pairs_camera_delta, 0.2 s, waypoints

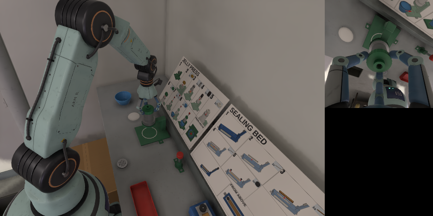R -73 2 932, -1 76 66, 33 62 -71, 56, tips 0 -36 146, 32 17 146, -30 19 146. Base. Camera 1571, 1 -75 -66

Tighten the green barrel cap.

position x=+0 y=-3 z=-3 rotation rx=+0.0 ry=+0.3 rz=+0.2 grip=+6 thumb thumb_x=+0 thumb_y=-4 thumb_z=+0 index index_x=+3 index_y=+2 index_z=+0 middle middle_x=-3 middle_y=+2 middle_z=+0 | base forward=+0 left=+0 turn_left=+0.0
